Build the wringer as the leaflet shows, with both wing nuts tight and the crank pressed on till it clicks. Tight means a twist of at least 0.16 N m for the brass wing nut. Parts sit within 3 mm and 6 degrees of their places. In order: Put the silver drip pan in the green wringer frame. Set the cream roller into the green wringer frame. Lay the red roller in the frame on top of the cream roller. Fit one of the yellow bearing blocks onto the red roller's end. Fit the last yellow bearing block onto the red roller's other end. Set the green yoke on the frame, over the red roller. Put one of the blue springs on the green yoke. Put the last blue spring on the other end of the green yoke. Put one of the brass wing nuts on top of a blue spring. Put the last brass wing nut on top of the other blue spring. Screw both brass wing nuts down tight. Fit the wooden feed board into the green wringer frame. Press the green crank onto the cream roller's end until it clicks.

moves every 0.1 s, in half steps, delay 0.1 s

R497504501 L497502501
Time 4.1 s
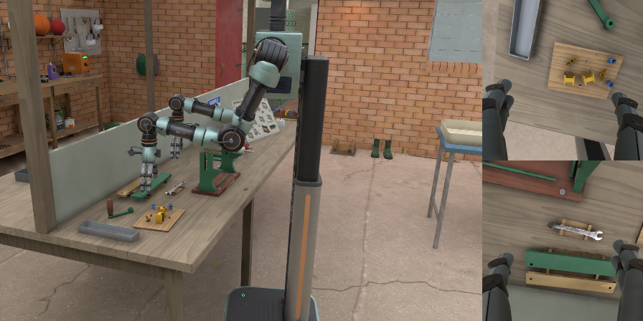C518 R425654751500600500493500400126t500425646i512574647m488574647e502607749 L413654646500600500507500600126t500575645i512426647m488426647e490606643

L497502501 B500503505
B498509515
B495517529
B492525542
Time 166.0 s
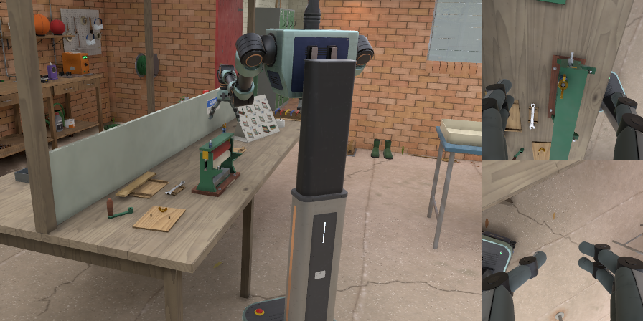C518 R590622850517597520563474573042t500470645i512529646m488528646e604586764 L479623805498600500597502475126t500575646i512426647m488426647e500581730

L473512458500514500500t500489500i500511500m500511500
L460518441498522499500t500492499i500510499m500510499
L450524426499530497500t500493500i500511500m500511500
L442528417501534498500t500494500i500511500m500511500
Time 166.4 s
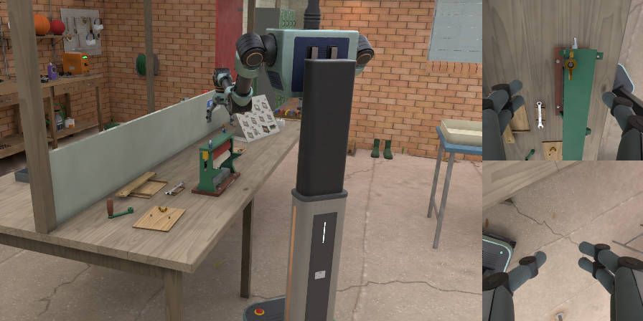C518 R590622850517597520563474573042t500470645i512529646m488528646e604586764 L472627796498600500592502462102t500561646i512442647m488442647e497587723

L439532412500536500500t500494500i500512500m500512500
L439530412500536500500t500493500i500511497m500511497
L441530414498536499500t500493500i500511493m500511493
L441530414498536499500t500492499i500513486m500513486
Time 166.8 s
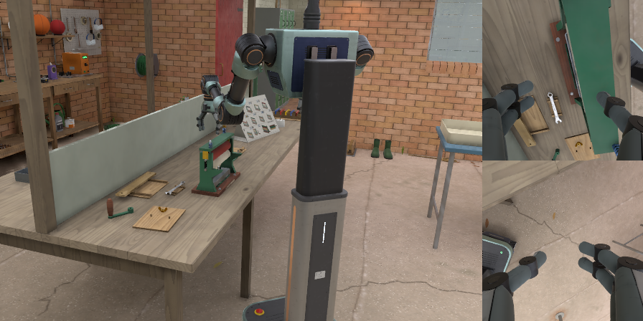C518 R590621849517597520563474573042t500470645i512529646m488528646e604586764 L459634777498600501578502438080t500553646i512456645m488456645e488597707

L443530415500534500500t500491498i500512487m500512487
L443532413500532500500t500491494i500511491m500511491
L446534410498532499500t500491490i500510496m500510496
L451534409498532499500t500489487i500509499m500509499
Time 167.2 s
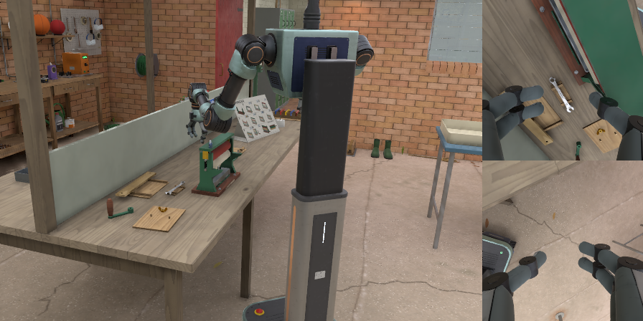C518 R590621849517597520563474573042t500470645i512529646m488528646e604586764 L448640761499600501562502422056t500544643i512470632m488470632e475601687

L455534409500530500500t500489489i500505499m500505499
L460536408500526500500t500491494i500503500m500503500
L465538410500524500500t500493498i500502500m500502500
L467540404500526500500t500495500
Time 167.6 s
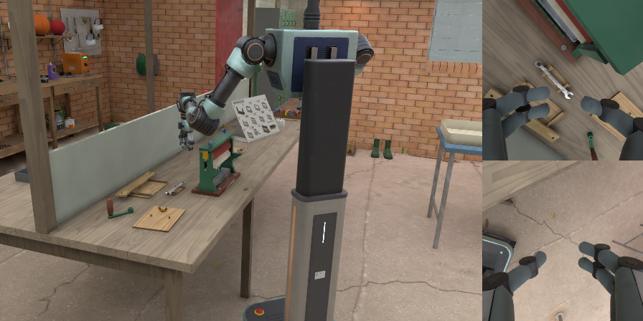C518 R589621849517597520563474573042t500470645i512529646m488528646e604585764 L436649739499600501541501409034t500529630i512478631m488478631e463597665

L468540406500526500500t500495500
L467542404498526499500t500495499
L472542408500526500500t500495498i500502499m500502499
L473546406500528500500t500500499i500501500m500501500
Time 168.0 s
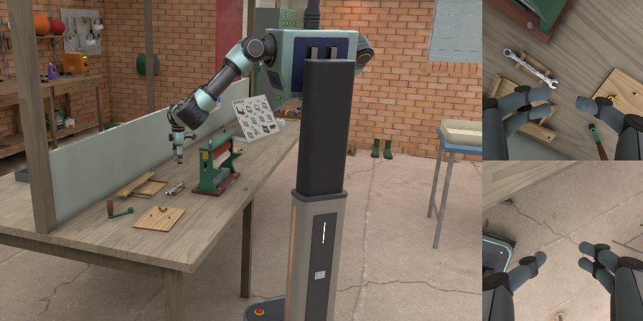C518 R589621849517597520563474573042t500470645i512529646m488528646e604585765 L429659718499600500522500402027t500523629i512479631m488479631e454585646

L476546409500528500500t500500501i500499500m500499500
L479548407500530500500i500499500m500499500
L479550406498532499500
L479548412498530499500
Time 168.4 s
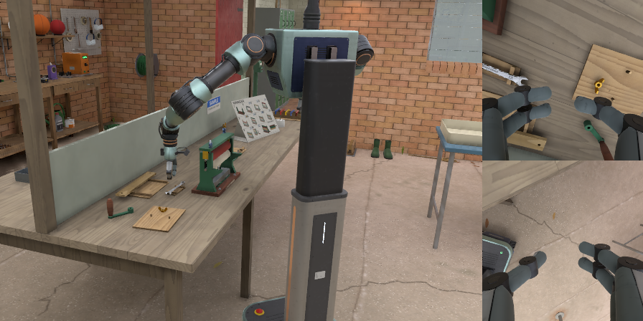C518 R589621849517597520563474573042t500470645i512529646m488528646e604585765 L423670698500600500499500400026t500522630i512479630m488479630e450573633

L479548412500530500500
L482544417500528500500
L488532438500520500500
L495518463500512500500
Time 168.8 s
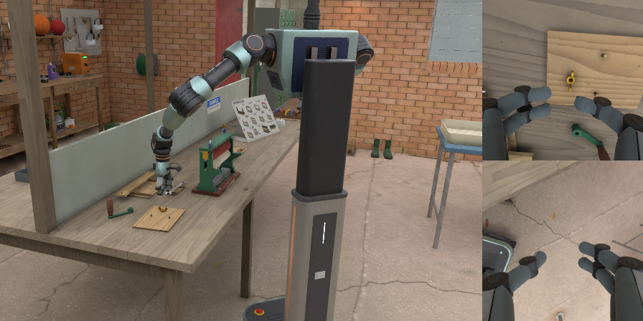C518 R589621849517597520563474573042t500470645i512529646m488528646e604585765 L419681679500600500478500402026t500522630i512479630m488479630e451570628

L498508480
hold
hold
hold
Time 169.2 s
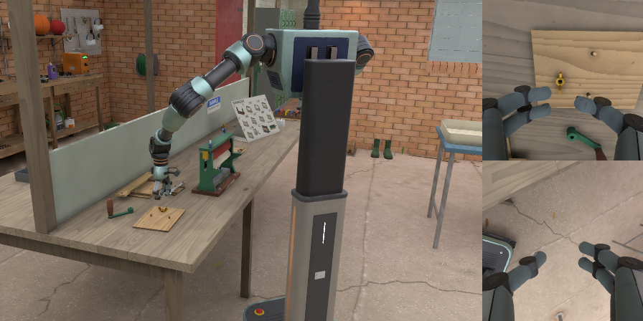C518 R589621849517597520563474573042t500470645i512529646m488528646e604585765 L418683676500600500474500403026t500522630i512479630m488479630e451570627

hold
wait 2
L504496501
hold
hold
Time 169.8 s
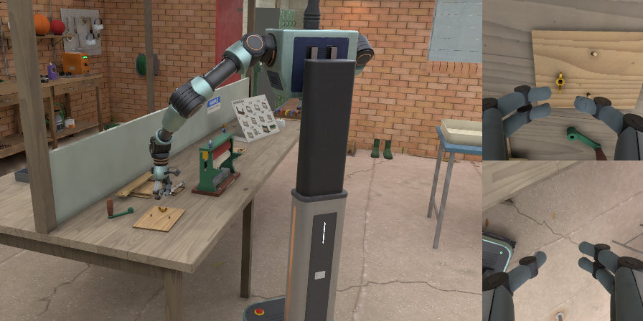C518 R589621849517597520563474573042t500470645i512529646m488528646e604585765 L418683676500600500475500403026t500522630i512479630m488479630e451570627

L503498499
hold
L503512499
L503540499
L503556499
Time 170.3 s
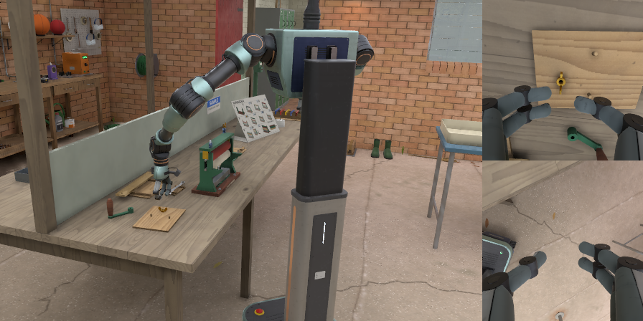C518 R589621849517597520563474573042t500470645i512529646m488528646e604585765 L418684676500600500475500403026t500522630i512479630m488479630e452572628

L504556499
L504546499499502502500
L504536499
L503526499
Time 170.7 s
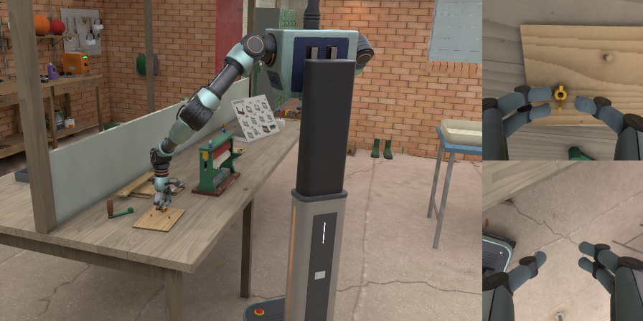C518 R589621849517597520563474573042t500470645i512529646m488528646e604585765 L418696676500600500474500403026t500522630i512479630m488479630e460584634

L501514498
L501506498
hold
hold
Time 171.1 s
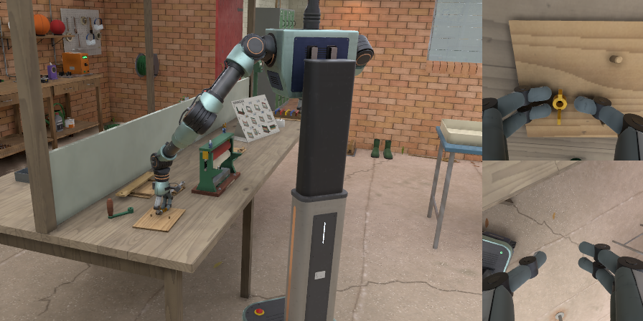C518 R589621849517597520563474573042t500470645i512529646m488528646e604585765 L418700676500600500474500404026t500522629i512479630m488479630e462587637

L502500501t500496500i500504500m500504500
Lt500495500
Lt500495500i500504500m500504500
Li500504501m500504501
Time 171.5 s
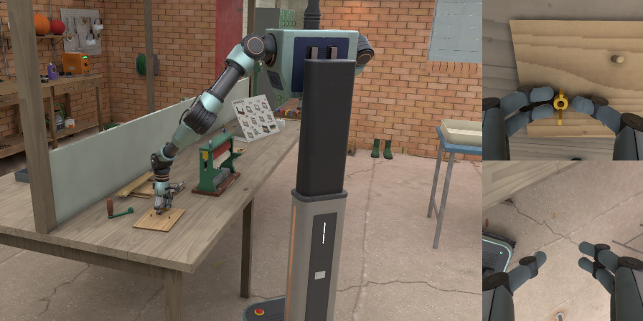C518 R589621849517597520563474573042t500470645i512529646m488528646e604585765 L418700677500600500474500404019t500519629i512482630m488482630e462587637

Lt500498501i500504501m500504501
Lt500498500i500504500m500504500
Lt500497500i500505500m500505500
Lt500496500i500505500m500505500
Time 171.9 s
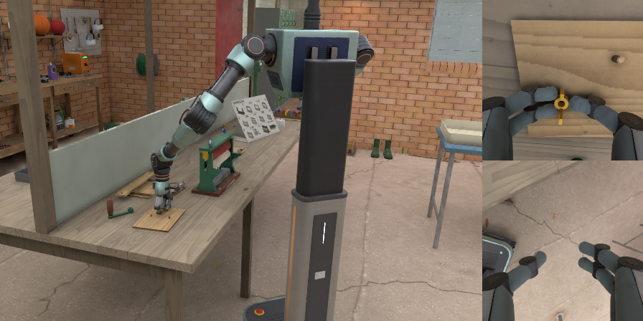C518 R590621849517597520563474573042t500470645i512529646m488528646e604585765 L419700677500600500474500404012t500516629i512486630m488486630e462587637

Lt500501500i500505500m500500501
Li500502500m500499500
Lt500499499i500500499m500502499
Lt500496498i500500499m500503499
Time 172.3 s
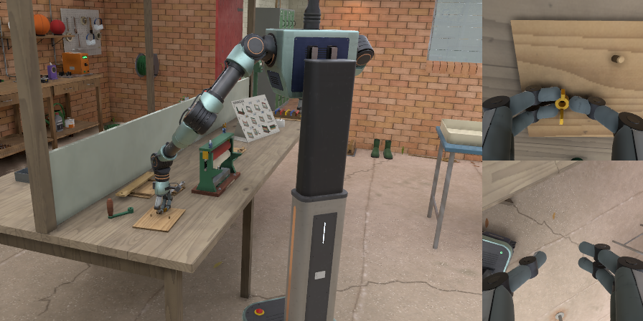C518 R590621849517597520563474573042t500470645i512529646m488528646e604585765 L419700677500600500474500404010t500516629i512490630m488488630e462587637

hold
Li500501500
hold
hold
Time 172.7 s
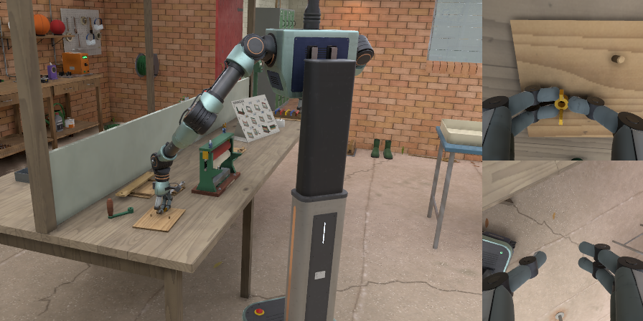C518 R589621849517597520563474573042t500470645i512529646m488528646e604585765 L418700677500600500474500404009t500515629i512489630m488488630e462587637

L501490496
L501476496
L501456498
L501442498i500503499m500504499
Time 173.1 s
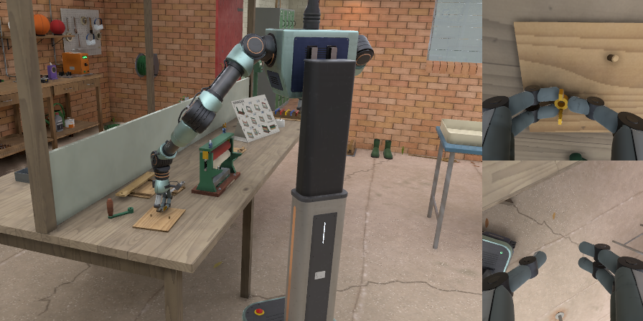C518 R589621849517597520563474573042t500470645i512529646m488528646e604585765 L418697676500600500474500403009t500514629i512489630m488488631e461586635

L503448499
L504466499
L503484499
hold
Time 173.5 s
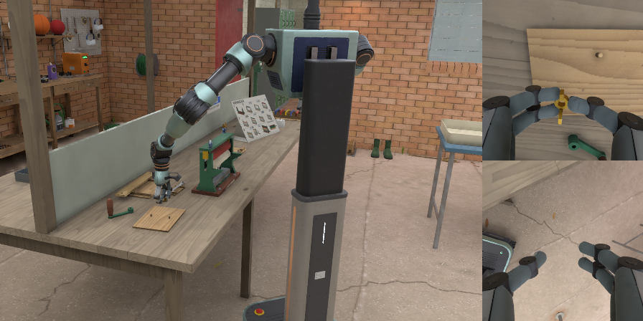C518 R589621849517597520563474573042t500470645i512529646m488528646e604585765 L418688676500600500474500403008t500514629i512490630m488489631e456577629

hold
hold
B499497505
B499492513
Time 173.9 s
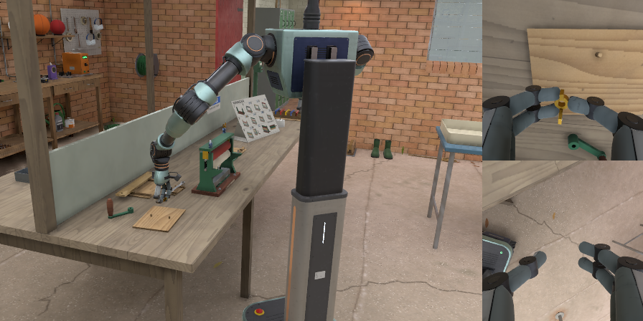C518 R589621849517597520563474573042t500470645i512529646m488528646e604585765 L418688676500600500474500403008t500514629i512490630m488489631e455576629

L504496499 B500485523
B501479532
B501474541
B502470549
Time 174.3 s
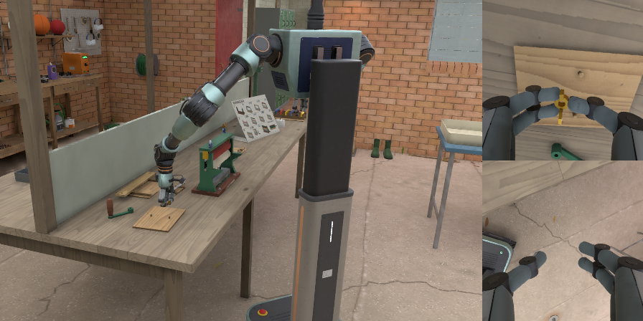C518 R583621852516597521558474577042t500470645i512529646m488528646e603585769 L424688668500600500480500402008t500514629i512490630m488489631e464576624

B502465555
B502461563
Lt500498500m500504497 B502458568
B503455573
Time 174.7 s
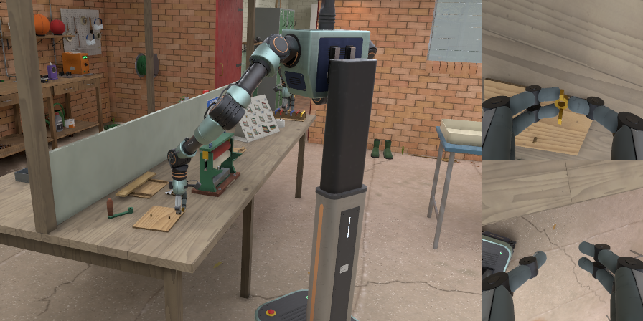C518 R564621859511597523543474587042t500470645i512529646m488528646e600585780 L443688648500600500499500400008t500514629i512490630m488489631e487576613

B504452577
B504451579
B504451579
B504450580
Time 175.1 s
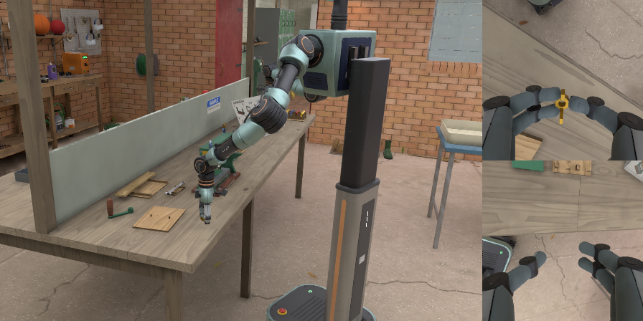C518 R539621863505597525521474594042t500470645i512529646m488528646e593585793 L472688629500600500523500403008t500515630i512490630m488489630e522576606

B504451578
B503451578
B503454574
B503458569
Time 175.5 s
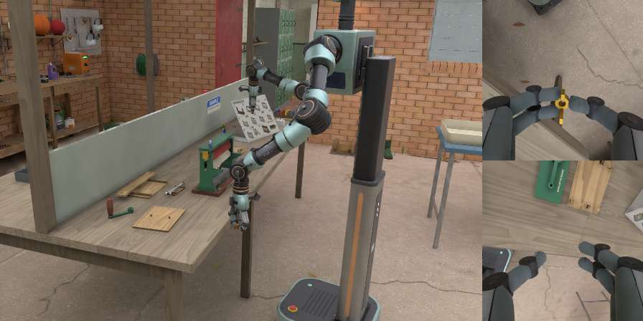C518 R514621860499597526498474597042t500470645i512529646m488528646e583585806 L504688617500600500546500411008t500515630i512490630m488489630e559577606

B503461564
B502464559
B501469549
B501473543
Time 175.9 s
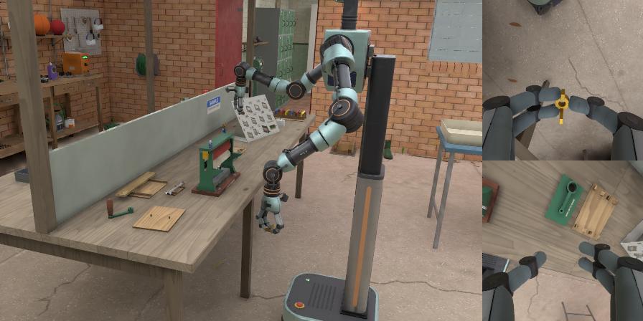C518 R495622854494597525480474594042t500470645i512529646m488528646e572585814 L530687613500600500562500421008t500515630i512490630m488489630e587577613

B501479534
B500485524
B500491515
hold
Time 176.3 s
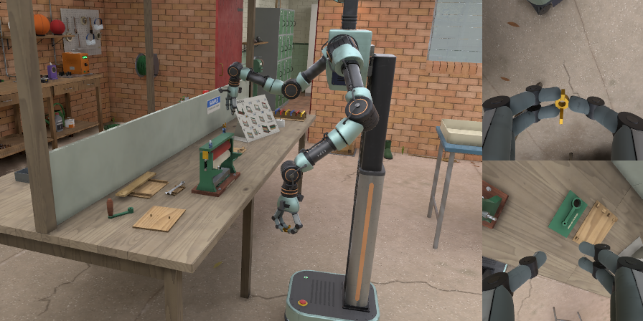C518 R486622850492597524471474592042t500470645i512529646m488528646e566585817 L544687614500600500569500427008t500515630i512490630m488489630e603576619

hold
hold
hold
Li500501499m500502498
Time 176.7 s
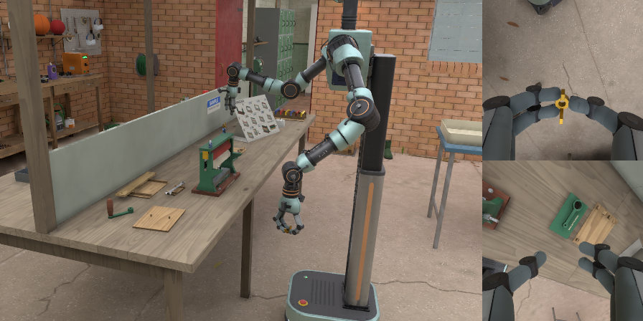C518 R485621848492597525470474592042t500470645i512529646m488528646e565585817 L544688613500600500569500428008t500515630i512490630m488489630e604576620

hold
hold
hold
hold
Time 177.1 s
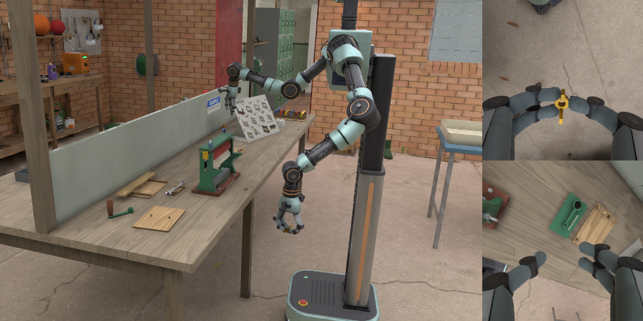C518 R485621849492597524470474592042t500470645i512529646m488528646e565585817 L545688613500600500569500428008t500515630i512490630m488489630e604576620

L497494510
L489486522
L477476539t500496499m500503499
L466466554
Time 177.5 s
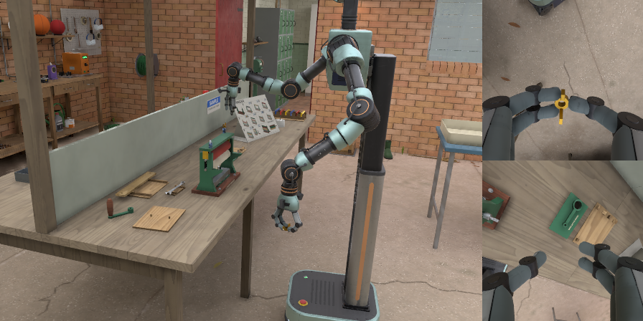C518 R485621849492597525470474592042t500470645i512529646m488528646e565585817 L543686616500600500569500428008t500515630i512490630m488489630e604576620

L458460569
L452456579
L449452583500502500500
L449452583
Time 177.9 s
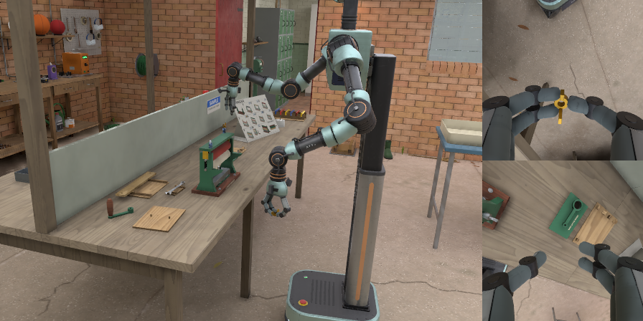C518 R485621849492597525470474592042t500470645i512529646m488528646e565585817 L534679629500600499569500428008t500514630i512490630m488488631e602579622

L450454581
L449452583
L449452585
L449454583
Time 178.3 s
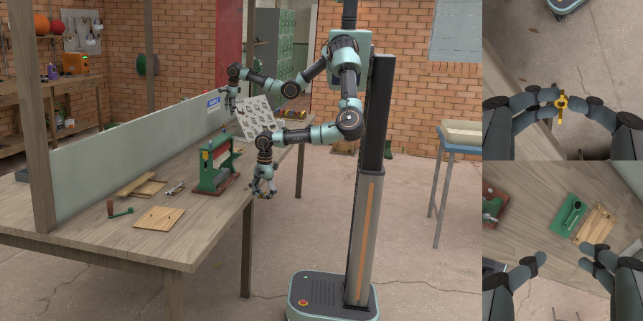C518 R485621849492597525470474592042t500470645i512529646m488528646e565585817 L521667649500600499568500427008t500514630i512490630m488488631e597588630

L447452584
L449454583
L449454585
L449454583
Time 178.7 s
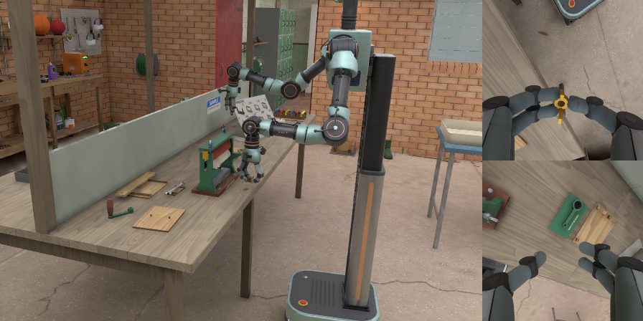C518 R485621849492597525470474592042t500470645i512529646m488528646e565585817 L509657668500600500568500427008t500514630i512490630m488488631e588599646

L450454581
L447454584
L447454584
L449456583499502502500
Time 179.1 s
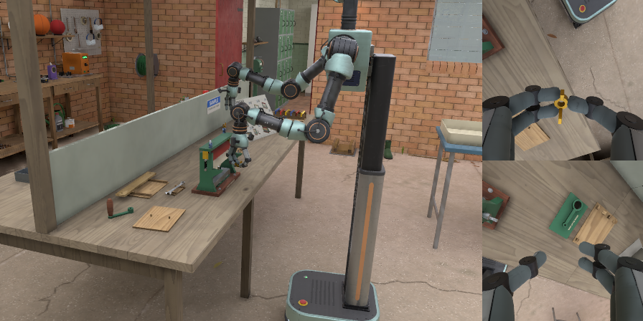C518 R485621849492597525470474592042t500470645i512529646m488528646e565585817 L498649684500600500568500427008t500514630i512490630m488488631e575604667

L449458583
L447458584
L447460584
L446464586
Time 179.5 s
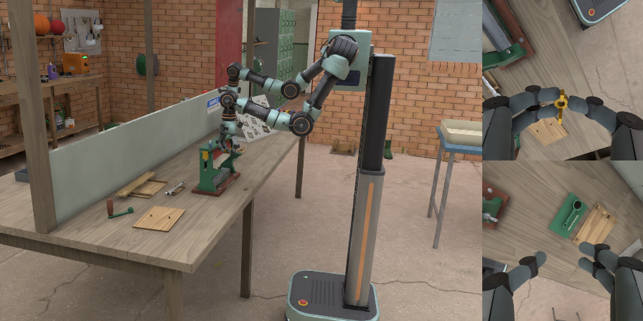C518 R485621849492597524470474592042t500470645i512529646m488528646e565586817 L484639704500600499568500426008t500514630i512490630m488488631e562601687

L449466585
L446466586
L449468585
L450470581
